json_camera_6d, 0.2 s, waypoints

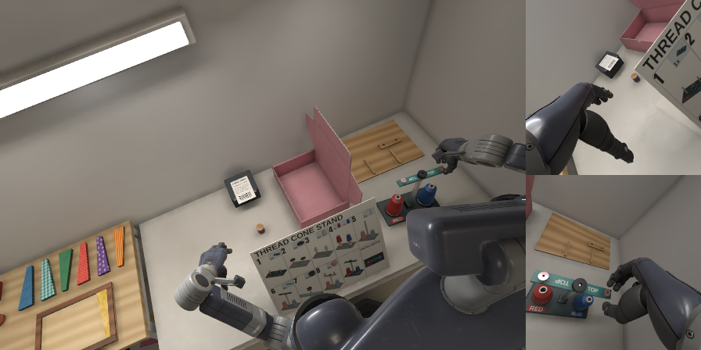R 565 -30 972, 17 58 80, 2 -81 58, 27, tips 15 26 124, 24 68 125, 7 67 125, -10 40 66, -22 39 60. L -112 292 968, 17 55 82, -1 83 -55, 96, tips 15 12 123, 21 -106 124, 4 -106 125, -13 -107 122, -28 -104 102. Base. Camera 1151, -18 -55 -82
{"right": {"position": [0.565, -0.030, 0.972], "rotation": [-0.986, 0.078, 0.150, 0.025, -0.814, 0.581], "gripper": 0.027, "thumb": [0.015, 0.026, 0.124], "index": [0.024, 0.068, 0.125], "middle": [0.007, 0.067, 0.125], "ring": [-0.010, 0.040, 0.066], "little": [-0.022, 0.039, 0.060]}, "left": {"position": [-0.112, 0.292, 0.968], "rotation": [0.984, -0.086, -0.153, -0.013, 0.834, -0.552], "gripper": 0.096, "thumb": [0.015, 0.012, 0.123], "index": [0.021, -0.106, 0.124], "middle": [0.004, -0.106, 0.125], "ring": [-0.013, -0.107, 0.122], "little": [-0.028, -0.104, 0.102]}, "base": [0.000, 0.000, 0.000]}

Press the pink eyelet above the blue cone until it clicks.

{"right": {"position": [0.560, -0.022, 0.966], "rotation": [-0.971, -0.057, 0.231, 0.183, -0.800, 0.572], "gripper": 0.027, "thumb": [0.015, 0.026, 0.124], "index": [0.024, 0.067, 0.125], "middle": [0.007, 0.067, 0.125], "ring": [-0.010, 0.040, 0.066], "little": [-0.021, 0.039, 0.060]}, "left": {"position": [-0.112, 0.292, 0.968], "rotation": [0.985, -0.086, -0.153, -0.013, 0.834, -0.552], "gripper": 0.096, "thumb": [0.015, 0.012, 0.123], "index": [0.021, -0.106, 0.124], "middle": [0.004, -0.106, 0.125], "ring": [-0.013, -0.107, 0.122], "little": [-0.028, -0.104, 0.102]}, "base": [0.000, 0.000, -0.001]}
